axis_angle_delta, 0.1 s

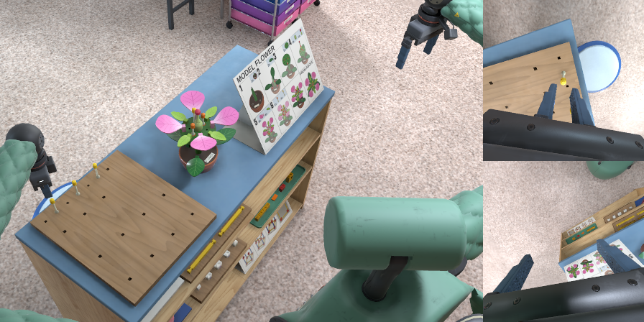R 494 -650 430, 0 0 -100, 0 100 0, 110. L 878 345 135, 0 -1 -100, 98 -20 0, 24. Camera -77 450 1293, 48 -41 -77, -60 -80 5

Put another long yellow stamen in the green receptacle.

right position: 0.0 0.0 0.0
left position: 0.1 0.2 -2.0; rotation: 0.72 -0.69 0.05 0.5
